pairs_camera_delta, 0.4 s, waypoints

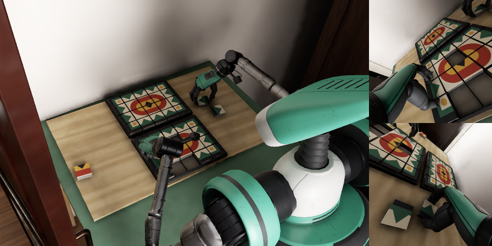R 77 -96 1535, -9 68 73, -96 13 -24, 45, tips 15 17 124, 24 77 125, 6 77 125, -10 40 63, -21 40 57. L -97 125 1287, -8 66 74, 51 67 -54, 57, tips 15 -11 124, 24 -83 126, 6 -83 125, -10 -41 61, -21 -39 55. Base. Camera 1070, 7 -69 -72

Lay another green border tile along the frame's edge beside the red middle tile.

R: position x=+1 y=-13 z=-17 rotation rx=-0.1 ry=+0.4 rz=+0.3 grip=-15 thumb thumb_x=+1 thumb_y=+20 thumb_z=-4 index index_x=-1 index_y=-12 index_z=-2 middle middle_x=+0 middle_y=-12 middle_z=-3 ring ring_x=+0 ring_y=+0 ring_z=-4 little little_x=+1 little_y=+1 little_z=-3 | L: position x=+0 y=-7 z=-10 rotation rx=-0.1 ry=-0.2 rz=-0.2 grip=+4 thumb thumb_x=+0 thumb_y=+4 thumb_z=+0 index index_x=+0 index_y=+0 index_z=+0 middle middle_x=+0 middle_y=+0 middle_z=+0 ring ring_x=+0 ring_y=+0 ring_z=+3 little little_x=+0 little_y=+0 little_z=+2 | base forward=+0 left=+0 turn_left=+0.0
